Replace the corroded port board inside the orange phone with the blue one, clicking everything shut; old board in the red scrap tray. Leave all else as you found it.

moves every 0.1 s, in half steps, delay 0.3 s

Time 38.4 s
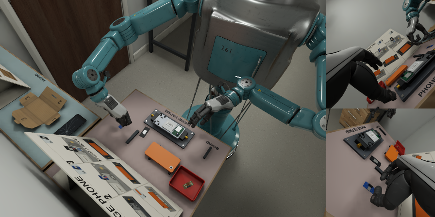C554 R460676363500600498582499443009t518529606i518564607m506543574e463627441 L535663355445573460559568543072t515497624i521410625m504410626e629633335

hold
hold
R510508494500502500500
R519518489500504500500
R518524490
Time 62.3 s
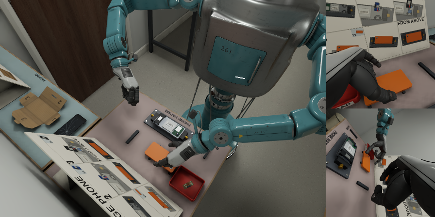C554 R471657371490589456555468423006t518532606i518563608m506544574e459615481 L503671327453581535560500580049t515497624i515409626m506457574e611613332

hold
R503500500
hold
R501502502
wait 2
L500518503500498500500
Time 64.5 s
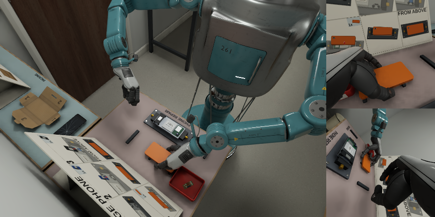C554 R471657372490589456555468423006t518532606i518563608m506544574e459614481 L503679327453581535559500581040t516490624i515414626m506457574e610619334

Lt500498500i500503500
Lt500492499i500509499m500500498
Lt501485498i501515498m500500497
Lt501484498i501516498m500500497
L500498500t501481498i502518498m500500497
L500492500m500500497
L500480500m500500497
L500464500m500500497
L502454506
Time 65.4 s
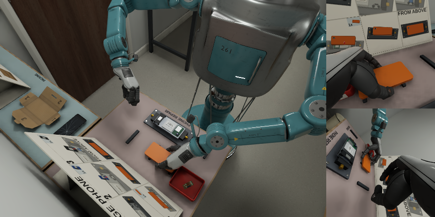C554 R471657372490589456555468423006t518532606i518563608m506544574e459614481 L503679327453581535559500581034t515487624i515419625m506457571e610618334

L508458533m500500497
L514470568e517496493
L518484593e516510497
L519496600m500499498e510520502
L520502599e502524506
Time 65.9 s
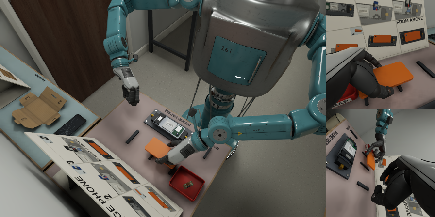C554 R471657372490589456555468423006t518532606i518563608m506544574e459614481 L504671330453581535559500581034t515487625i516418625m506457566e612614332

L518504588
L513512563502502499500
L506518537
L503514516
hold
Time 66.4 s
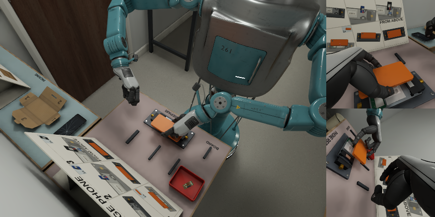C554 R471657372490589456555468423006t518532606i518563608m506544574e459614481 L509669353452581534559500581035t515487625i516418625m506456563e614619333

hold
hold
L502510499
L502518499501498502500
L500520500
L500514500
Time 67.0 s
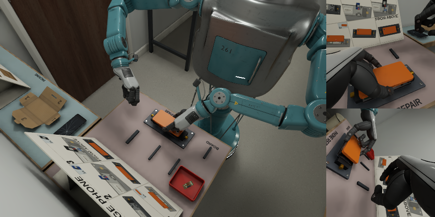C554 R471657372490589456555468423006t518532606i518563608m506544574e459614481 L510671360453581535560500580035t515487625i516418625m506456563e614622334

hold
L500502500
hold
hold
Rt500504500i500496500 Lt501491499i500509499
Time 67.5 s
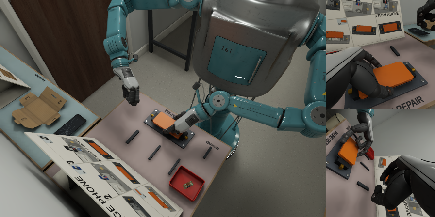C554 R471657372490589456555468423006t518532606i518563608m506544574e459614481 L510675360452581535559500581035t515487625i516419625m506456563e614625335

Lt500501500i500501500
Ri501496500 Li500499500
Ri501496500 Lt500501500i501498500
Rt500501500i501496500 Lt500501500i500498500
Rt500501500i500496500 Lt500502500i500498500
Rt500502500i500496500 Lt500508500i500494500m500501504
Rt500503500i500496500 Lt500507500i500495500m500500506
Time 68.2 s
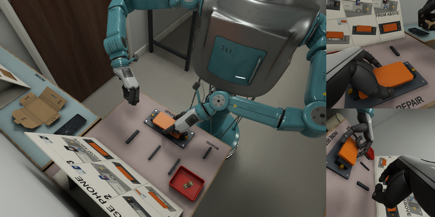C554 R471657372490589456555468423000t518536606i519558608m506544574e459614481 L510675360452581535559500581038t516489625i516416625m506456563e614625335

Lt500505500m500500506
Rt500504500 Lt500501500i499499500m500500506
Rt500504500 Li499500500m500500505
Rt500502498i500498498 Lm500500504
Rt500505496i501494496m500500497
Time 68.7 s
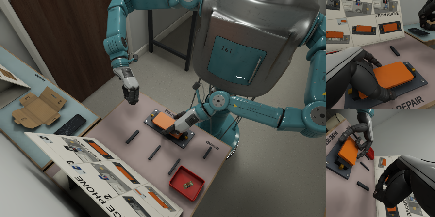C554 R471657372490589456555468423000t518539607i519553608m506544574e459614481 L510675360452581535559500581048t516496625i516411625m506456569e614625335

Rt500501498i500497498
R509502498503498500500i500498499m500500497 L502492499
R523508493507494499500m500500497 L506474495e505480490
R542516487514488498500m500500497 L515458487497502500500e514466482
R558522484520482498500 L527450479494504502500e530460479
R571524481524478497500 L540452470487508506500
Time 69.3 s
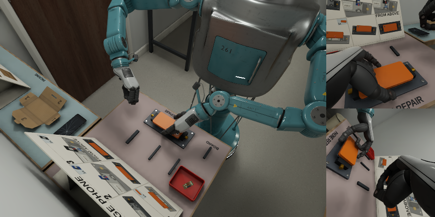C554 R472657372490589456555468423000t517540606i519552608m507544571e459615481 L510675360452581535559500581047t515496625i515411625m506456574e614625334

R578526477527478498500 L555458460480514510500
R582530476527478498500 L563466453475516511500
R582530476527476498500 L563470450475518511500
R575532474524478497500e514526410 L558472454477516510500e581472495
R564536470523482499500 L551476461481514509500e571474499
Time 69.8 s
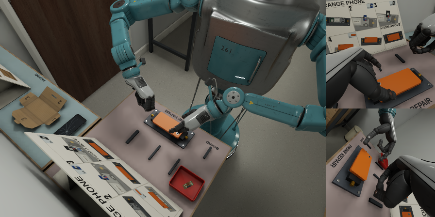C554 R488663368498596472567481428000t517540606i519552608m507544568e459625467 L519663353451582530563510577047t515496625i515411625m506456574e625616329

R549534471519486497500 L540482470485512508500e555482502
R534528475514490498500 L527486479490508506500
R518520484507494499500 L516492488493504504500
R508510493 L506496495
R502502499
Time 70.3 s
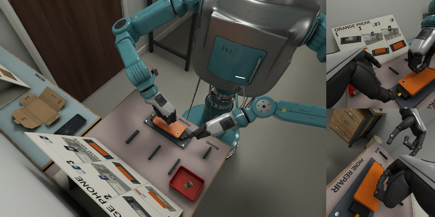C554 R506672361503600494579494438000t517540606i519552608m507544568e464632445 L533656342447582521571530564047t515496625i515411625m506456574e645611328

hold
hold
hold
R500508500
R498516501
R498520501
